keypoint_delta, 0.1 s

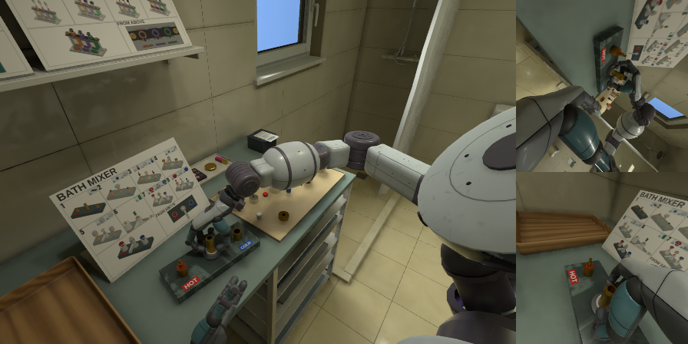R -153 655 537, 6 96 -28, -100 7 1, 17, tips 25 32 133, 26 84 135, 9 55 81. L -59 532 334, 51 -52 68, 4 -78 -63, 119, tips 21 14 152, 30 -130 154, 6 -130 154. Base. Camera 1504, -1 56 83, 100 1 0

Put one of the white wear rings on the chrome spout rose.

R501477500504500500495501500t500496500i499504500m500500502 L500500500t500500500 B500500500
